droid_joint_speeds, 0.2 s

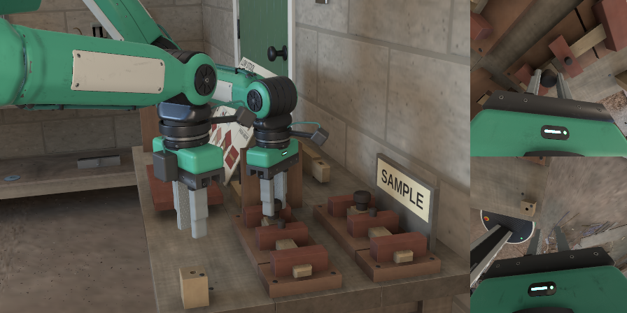R joints 51 44 -83 106 -123 78 16, 487 -196 167, 0 1 -100, 74 -67 0, 28. L joints 30 13 -49 77 30 -88 17, 566 88 82, 1 -1 -100, -41 -91 0, 32. Torso joints 871. Base. Camera 698 -900 495, -19 93 -30, 98 19 -4

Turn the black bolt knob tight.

[0.00, 0.00, 0.00, 0.00, 0.00, 0.00, 0.00, 0.75, 0.26, 0.20, -0.49, 0.00, 0.41, 0.20, -1.98, 1.00, 0.000, 0.000, 0.000, 0.00]
